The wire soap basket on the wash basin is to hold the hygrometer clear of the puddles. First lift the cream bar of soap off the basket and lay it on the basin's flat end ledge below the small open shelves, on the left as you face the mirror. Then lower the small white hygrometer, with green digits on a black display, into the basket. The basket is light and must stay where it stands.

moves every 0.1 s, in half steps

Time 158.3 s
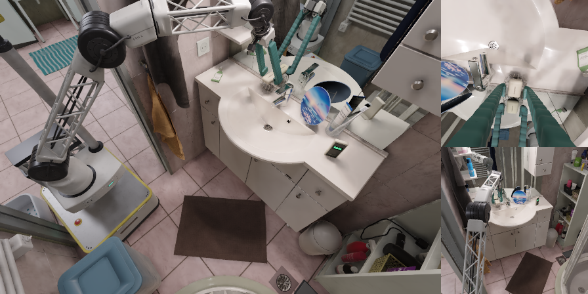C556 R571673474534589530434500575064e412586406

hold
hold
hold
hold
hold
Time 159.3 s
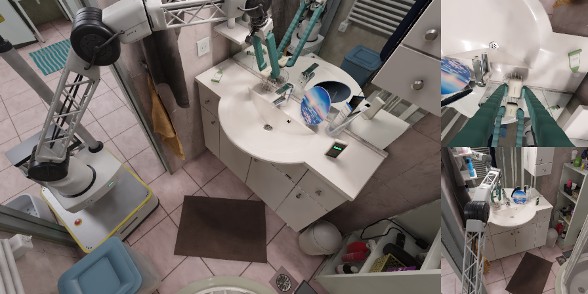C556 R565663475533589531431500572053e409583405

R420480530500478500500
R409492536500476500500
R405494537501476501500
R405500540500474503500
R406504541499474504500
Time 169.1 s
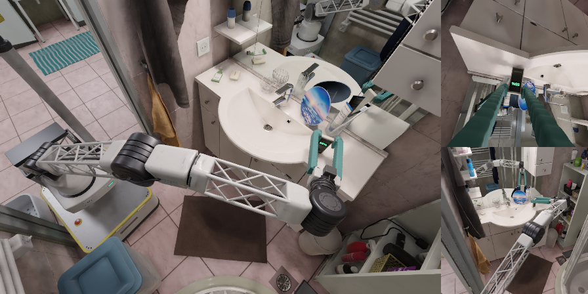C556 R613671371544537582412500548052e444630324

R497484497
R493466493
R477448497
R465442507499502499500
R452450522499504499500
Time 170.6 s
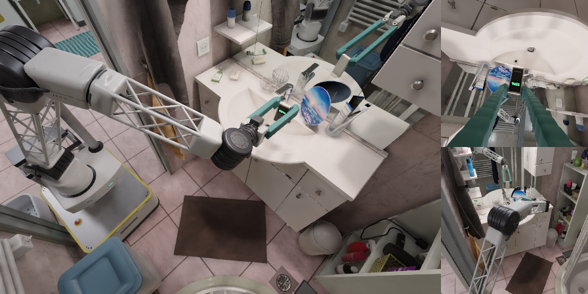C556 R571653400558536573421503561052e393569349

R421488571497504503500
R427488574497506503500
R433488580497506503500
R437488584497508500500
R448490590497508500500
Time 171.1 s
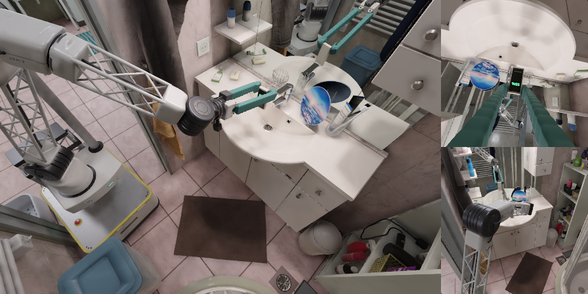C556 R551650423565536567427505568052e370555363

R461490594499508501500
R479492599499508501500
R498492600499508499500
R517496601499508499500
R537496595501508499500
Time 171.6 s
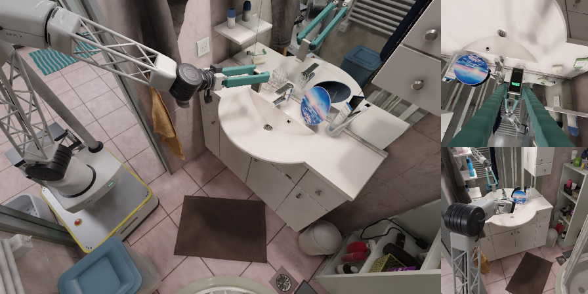C556 R550648450570538560433506574052e361550375

R553498588501508499500
R564498580501506499500
R566500570500504497500
R563500559501504496500
R548498540503504497500
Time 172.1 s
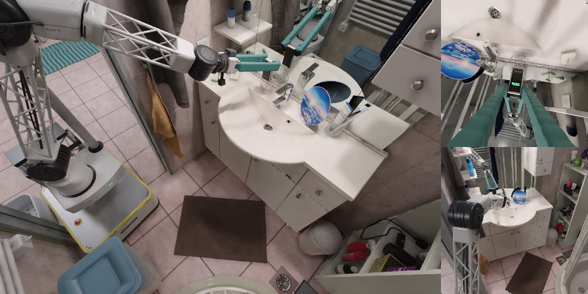C556 R566649470573538557437507577052e372556386

R532498524
R515498510
hold
hold
hold
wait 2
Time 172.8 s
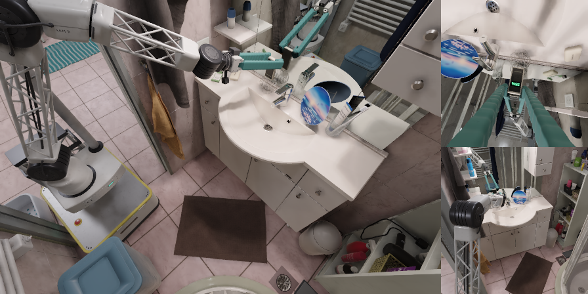C556 R569649472574537556437506578052e376558388

R499496499
hold
hold
hold
R500512497
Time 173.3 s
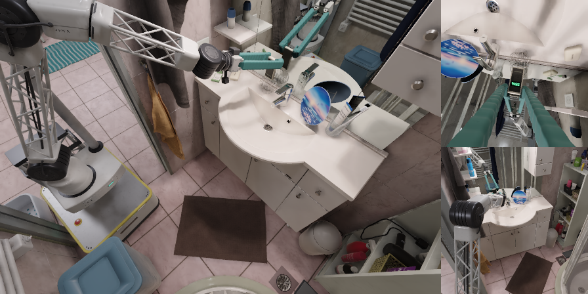C556 R569649472574537556437506578052e375558388

R500524497500502500500
R500528500
R499524501
R500526500
R500528500
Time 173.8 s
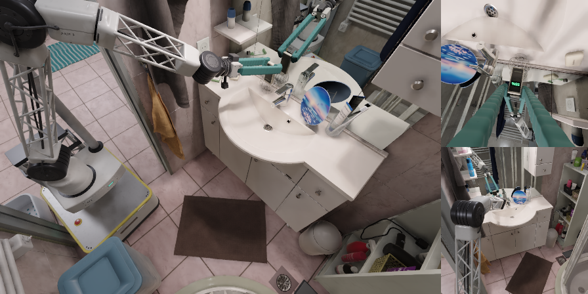C556 R569655472574537556438506578052e378559389

R500534500500502500500
R501536501
R501536501500504500500
R500532500
R499524501
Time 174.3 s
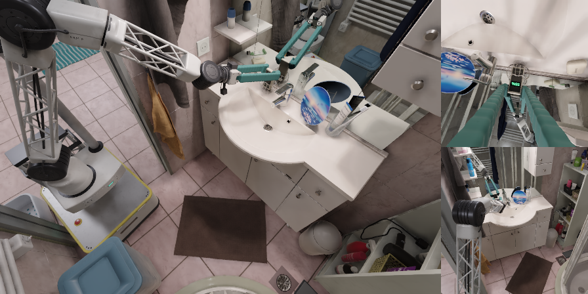C556 R569665472576536554440506580052e381561390

R500516500
R500508500
hold
hold
R500502500500500500520
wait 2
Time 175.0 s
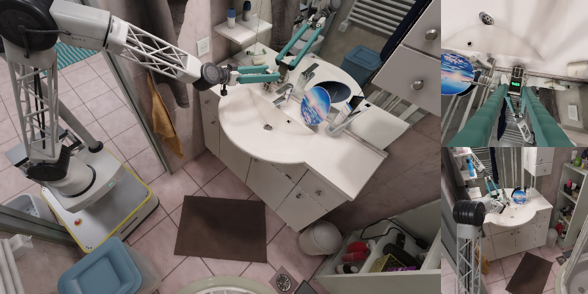C556 R569667472576536554440506580052e382562391

hold
hold
R499498499
hold
hold
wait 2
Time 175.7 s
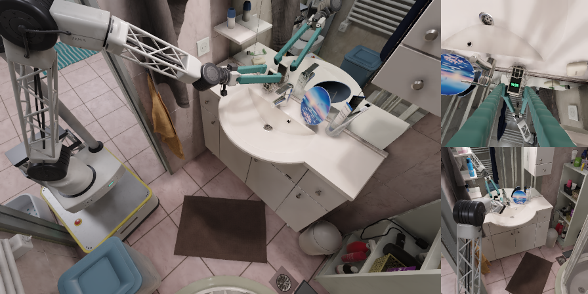C556 R569667472576537554440506580072e382562391

R489492491
R475484483
R462474473
R456470470
R448462464
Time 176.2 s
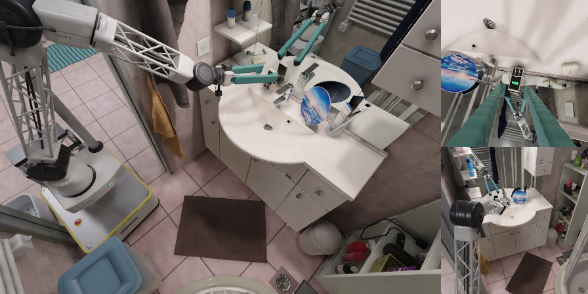C556 R562662467576536554440506580072e375557387

R447456463
R445456461
R451458464499500501500
R461466474
R476478484
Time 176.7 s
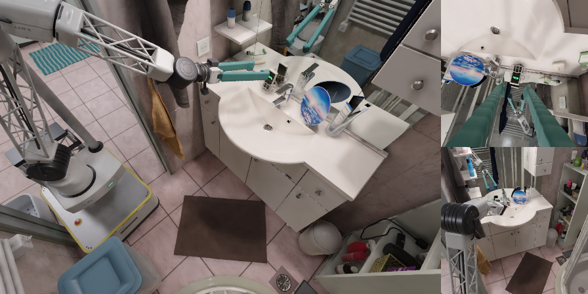C556 R549651458576536554440507580072e358550382

R489492491
hold
hold
hold
hold
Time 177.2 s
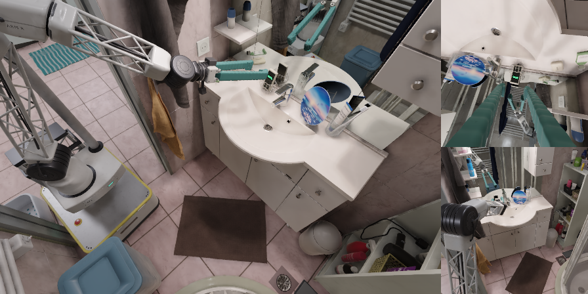C556 R547650457576537554440507580072e356549381

hold
hold
hold
hold
hold
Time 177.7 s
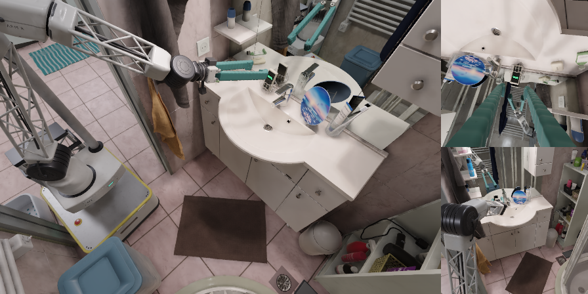C556 R547650457576537554440507580072e356549381

done
